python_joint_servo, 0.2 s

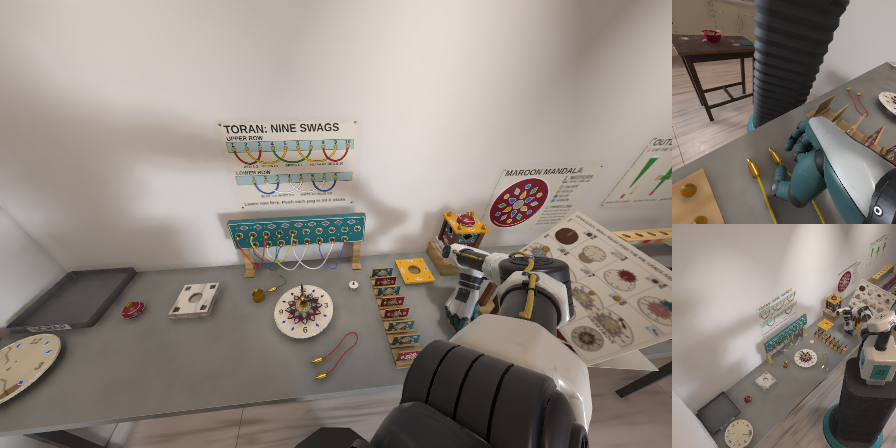R joints -30 74 53 116 -97 -122, 27 -623 44, -40 6 -91, 14 99 0, 13, tips 17 27 106, 17 67 108, 6 43 74, -10 40 66, -21 40 59. Torso joints 417. Base. Head -45 35. Camera 53 -70 717, 58 -58 -58, -71 -71 0
arm.servo_j([-0.530, 1.295, 0.919, 2.020, -1.687, -2.130])
arm.gripper.move(0.013)
arm.move_thumb(0.017, 0.027, 0.106)
arm.move_index(0.017, 0.067, 0.108)
arm.move_middle(0.006, 0.043, 0.074)
arm.move_ring(-0.010, 0.040, 0.066)
arm.move_little(-0.021, 0.040, 0.059)
torso.move(0.417)
base.move(0.000, 0.000, 0.000)
head.move(-0.784, 0.610)

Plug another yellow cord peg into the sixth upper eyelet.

arm.servo_j([-0.554, 1.297, 0.924, 2.038, -1.668, -2.133])
arm.move_ring(-0.010, 0.040, 0.065)
arm.move_little(-0.021, 0.039, 0.059)
